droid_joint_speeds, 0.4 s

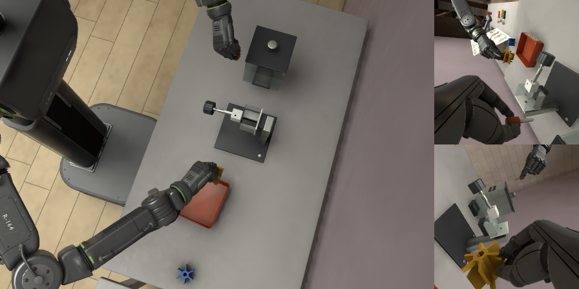R joints 63 51 -92 102 94 -8 -60, 531 -83 183, 53 26 -81, 7 94 35, 0, tips 12 33 104, 19 44 105, 4 44 105, -8 36 47, -18 35 43. L joints 101 77 -119 118 101 -22 -76, 496 243 274, 64 -1 -77, 1 100 0, 3, tips 13 -28 104, 13 -49 106, 5 -38 54, -8 -35 48, -18 -34 44. Torso joints 844. Base. Camera 601 -261 1251, -8 24 -97, 95 30 0

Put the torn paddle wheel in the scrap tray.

[-1.22, -0.12, 1.26, -0.41, 0.94, -0.52, -1.61, 1.00, 0.000, 0.000, 0.000, 0.000, 0.000, 0.000, 0.000, 0.000, 0.000, 0.000, 0.000, 0.000, 0.000, 0.000, 0.000, 0.00, 0.00, 0.00, -0.01, 0.01, 0.00, -0.01, 1.00, 0.000, 0.000, 0.000, 0.000, 0.000, 0.000, 0.000, 0.000, 0.000, 0.000, 0.000, 0.000, 0.000, 0.000, 0.000, 0.001, 0.000, 0.000, 0.000]
